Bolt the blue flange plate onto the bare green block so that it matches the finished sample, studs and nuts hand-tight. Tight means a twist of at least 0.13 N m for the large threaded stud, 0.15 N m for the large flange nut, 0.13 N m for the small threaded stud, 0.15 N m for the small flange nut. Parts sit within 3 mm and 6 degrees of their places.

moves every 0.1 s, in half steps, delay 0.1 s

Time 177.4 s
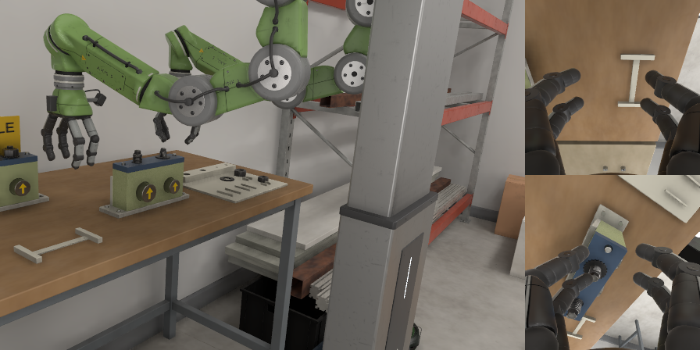C514 R443563580500600499599500485050t518467647i518533647m482533646r482468646e516523567 L396564506500600500582500443070t518543646i518457646m482457646r482543647e467525488

R552550599500606498500
R550548599502606498500
R550550599502606498500
R550550599502606500500
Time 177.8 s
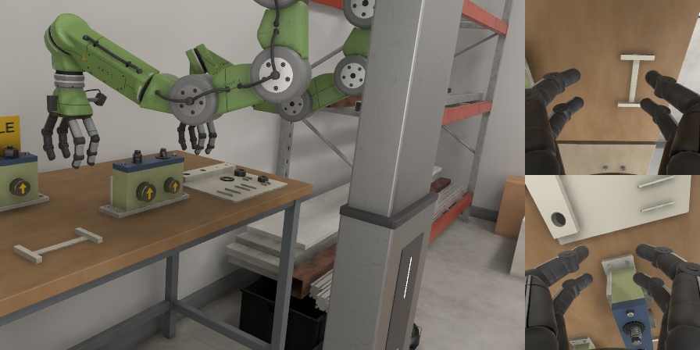C514 R454574601500600499561499421050t518467647i518533647m482533646r482467646e523532574 L396564506500600500582500443070t518543646i518457646m482457646r482543647e468525488

R552550599502606500500
R550548599500606500500
R548546592500600500500
R544542583502590498500
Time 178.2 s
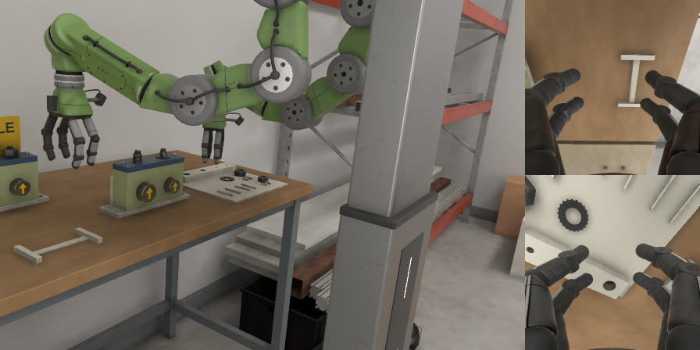C514 R464585622500600499487499401050t518467647i518533647m482533646r482467646e527538581 L396564506500600500582500443070t518543646i518457646m482457646r482543647e468525488

R534530562502568498500
R522518540502546500500
R512508519502522500500
hold
